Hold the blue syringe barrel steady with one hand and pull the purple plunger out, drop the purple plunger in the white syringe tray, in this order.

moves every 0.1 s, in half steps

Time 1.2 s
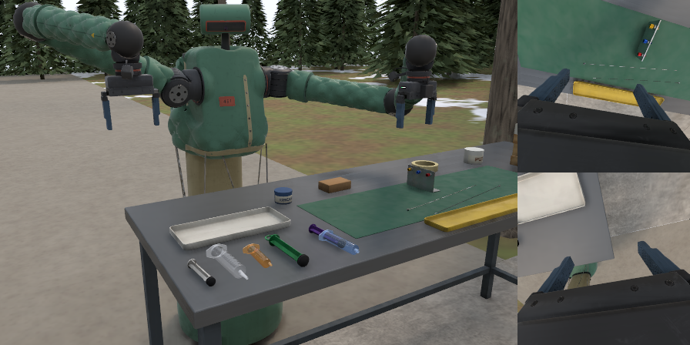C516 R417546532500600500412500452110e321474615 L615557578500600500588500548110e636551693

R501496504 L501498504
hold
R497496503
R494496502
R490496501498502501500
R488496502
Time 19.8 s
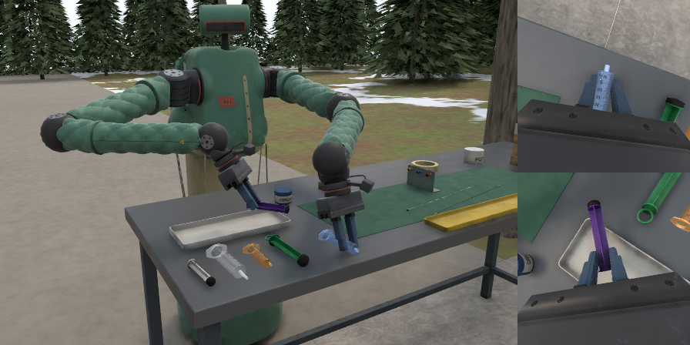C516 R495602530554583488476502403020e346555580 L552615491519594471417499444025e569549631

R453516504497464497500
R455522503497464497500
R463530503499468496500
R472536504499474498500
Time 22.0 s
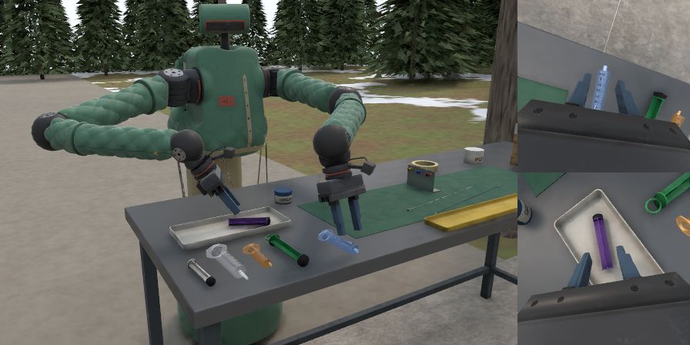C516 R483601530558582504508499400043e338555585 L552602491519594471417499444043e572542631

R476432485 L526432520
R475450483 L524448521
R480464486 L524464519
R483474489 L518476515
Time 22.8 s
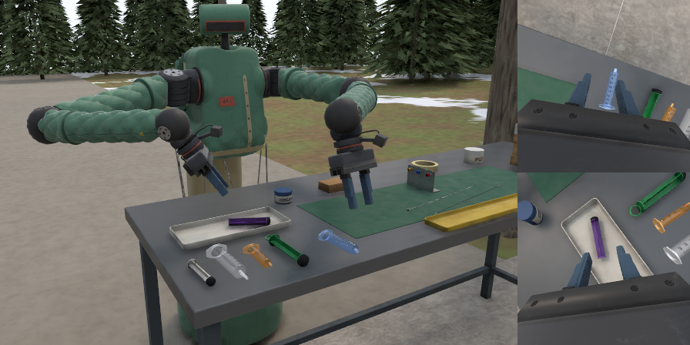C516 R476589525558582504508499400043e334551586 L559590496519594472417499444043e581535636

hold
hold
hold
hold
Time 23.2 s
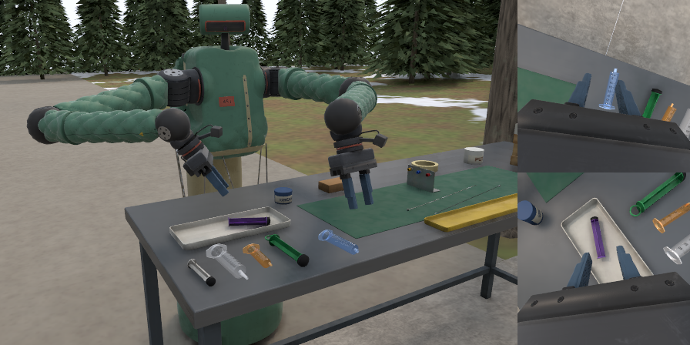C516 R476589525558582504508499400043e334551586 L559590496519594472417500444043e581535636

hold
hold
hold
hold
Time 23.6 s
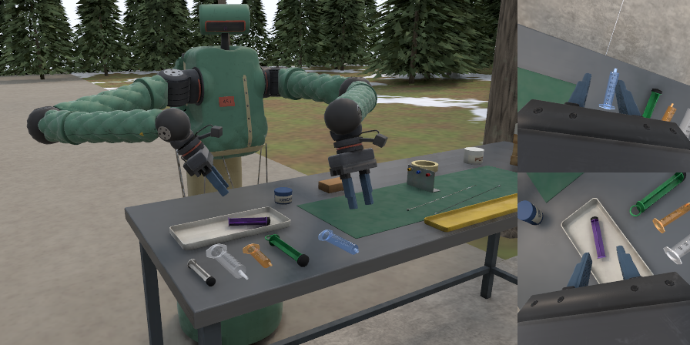C516 R476589525558582504508499400043e334551586 L559590496519594472417500444043e581535636

done
